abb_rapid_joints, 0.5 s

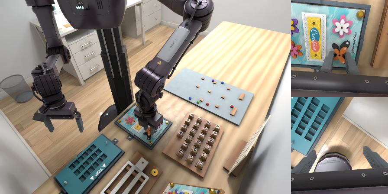R joints 13 -1 -16 95 -19 -99 35, 519 -104 110, 17 -6 -98, -1 -100 6, 110. L joints 71 41 -100 82 -66 -11 91, 490 228 40, 0 0 -100, 63 78 0, 26. Torso joints 839. Base. Camera 876 243 646, -69 -4 -72, 0 100 -5
T_ROB_R: MoveAbsJ [12.6,-0.6,-16.2,95.0,-19.2,-99.0,35.1], vmax, fine, tool0;
T_ROB_R: g_MoveTo 110.0;
T_ROB_L: MoveAbsJ [71.5,41.2,-99.8,82.3,-65.9,-11.1,90.9], vmax, fine, tool0;
T_ROB_L: g_MoveTo 25.8;
Set_torso [839.4];
Set_base [0.0,0.0,0.0];

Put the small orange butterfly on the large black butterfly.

T_ROB_L: MoveAbsJ [70.7,40.6,-100.0,81.1,-65.0,-11.3,90.3], vmax, fine, tool0;
T_ROB_L: g_MoveTo 21.0;
Set_base [0.1,-0.1,0.0];
